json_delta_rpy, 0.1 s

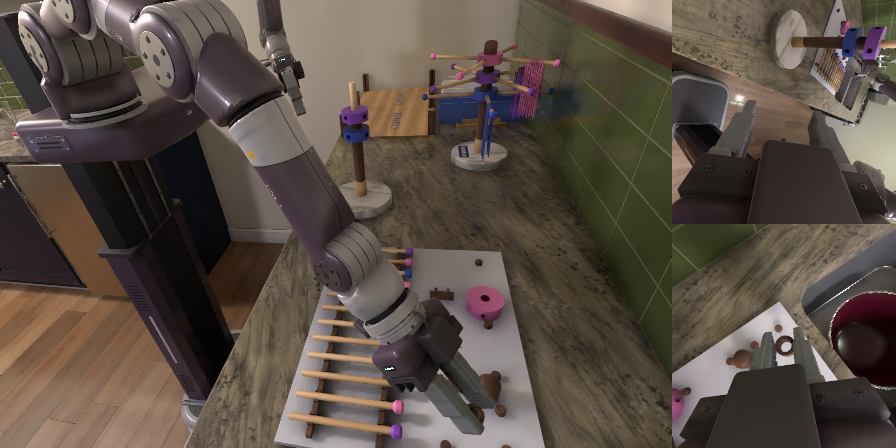R 612 -497 80, 62 -35 -70, -49 -87 0, 24. L 258 264 203, 37 -67 -64, 12 -66 75, 66. Base. Camera 537 -739 508, -18 80 -57, 98 14 -11

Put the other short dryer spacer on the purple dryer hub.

{"right": {"position": {"x": -7.1, "y": 20.3, "z": 11.3}, "rotation": {"roll": 0.2, "pitch": 0.1, "yaw": 1.5}, "grip": 0.15}}
